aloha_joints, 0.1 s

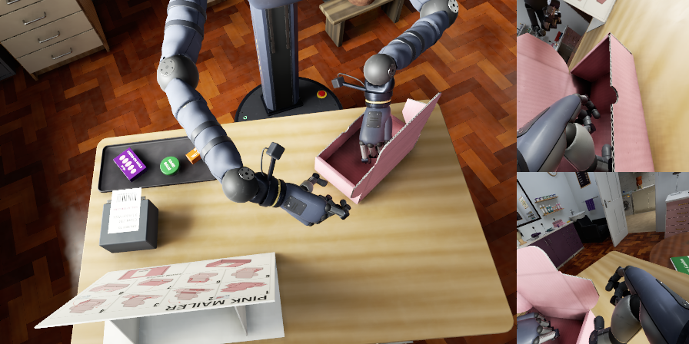R joints 74 27 -70 45 129 -57 -7, 704 -99 151, -29 75 -59, 93 37 2, 29, tips 16 17 107, 16 77 107, 6 43 74, -10 40 66, -22 39 59. L joints 47 26 -59 102 26 -75 21, 568 68 12, 15 21 -97, -82 58 0, 29, tips 16 -16 107, 16 -77 108, 7 -43 75, -10 -40 66, -22 -39 59. Torso joints 706. Camera 1003 -280 943, -45 4 -89, 28 95 -10
[0.812, 0.457, -1.035, 1.772, 0.455, -1.301, 0.358, 0.30, 0.016, -0.016, 0.107, 0.016, -0.077, 0.108, 0.007, -0.043, 0.075, -0.010, -0.040, 0.066, -0.022, -0.039, 0.059, 1.286, 0.469, -1.217, 0.780, 2.244, -0.990, -0.118, 0.30, 0.016, 0.017, 0.107, 0.016, 0.077, 0.107, 0.006, 0.043, 0.074, -0.010, 0.040, 0.066, -0.022, 0.039, 0.059, 0.706]

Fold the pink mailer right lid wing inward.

[0.787, 0.454, -1.045, 1.753, 0.426, -1.265, 0.364, 0.30, 0.016, -0.016, 0.107, 0.016, -0.078, 0.108, 0.007, -0.043, 0.075, -0.010, -0.040, 0.066, -0.021, -0.039, 0.059, 1.246, 0.463, -1.190, 0.802, 2.270, -0.905, -0.043, 0.30, 0.016, 0.017, 0.106, 0.016, 0.077, 0.107, 0.006, 0.043, 0.074, -0.010, 0.040, 0.066, -0.022, 0.040, 0.059, 0.706]
